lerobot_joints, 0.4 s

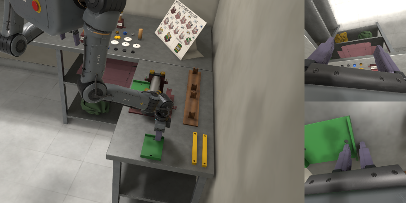R joints -13 -5 22 83 -1 -69 34, 291 -357 18, 0 0 -100, 83 56 0, 23. L joints -28 -10 16 132 4 -93 -12, 285 323 252, 17 3 -99, -19 98 0, 94. Torso joints 659. Base. Camera -590 -967 1084, 62 48 -62, 67 -74 10
{"right_j1.pos": -13.2, "right_j2.pos": -5.0, "right_j3.pos": 22.4, "right_j4.pos": 83.0, "right_j5.pos": -0.9, "right_j6.pos": -68.8, "right_j7.pos": 33.7, "right_grip.pos": 24, "left_j1.pos": -27.6, "left_j2.pos": -9.9, "left_j3.pos": 15.8, "left_j4.pos": 131.6, "left_j5.pos": 4.5, "left_j6.pos": -92.8, "left_j7.pos": -12.1, "left_grip.pos": 100, "t1.pos": 659.3, "forward.pos": 0.0, "left.pos": 0.0, "turn_left.pos": 0.0}

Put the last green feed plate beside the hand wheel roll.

{"right_j1.pos": -13.3, "right_j2.pos": -5.0, "right_j3.pos": 22.4, "right_j4.pos": 83.2, "right_j5.pos": -0.9, "right_j6.pos": -68.9, "right_j7.pos": 33.7, "right_grip.pos": 0, "left_j1.pos": -27.6, "left_j2.pos": -9.9, "left_j3.pos": 15.8, "left_j4.pos": 131.6, "left_j5.pos": 4.5, "left_j6.pos": -92.8, "left_j7.pos": -12.1, "left_grip.pos": 100, "t1.pos": 659.3, "forward.pos": 0.0, "left.pos": 0.0, "turn_left.pos": 0.0}
